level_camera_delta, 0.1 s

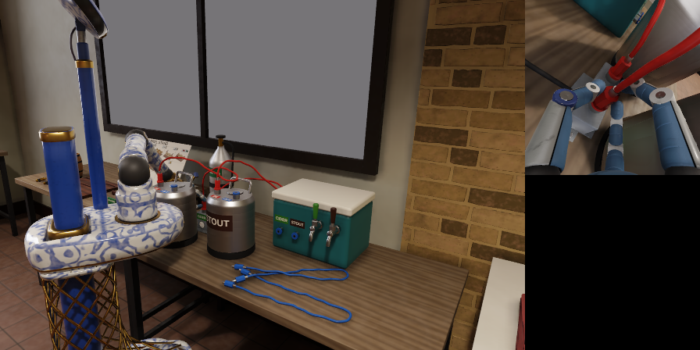R -287 608 1707, 81 42 -41, -44 -3 -90, 24, tips 0 -20 150, 18 9 148, -14 16 146. Base. Camera 752, 0 26 96, 100 -1 0

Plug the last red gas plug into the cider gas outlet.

R490488503500501500512t500492497i506505499m491503500 B500500500
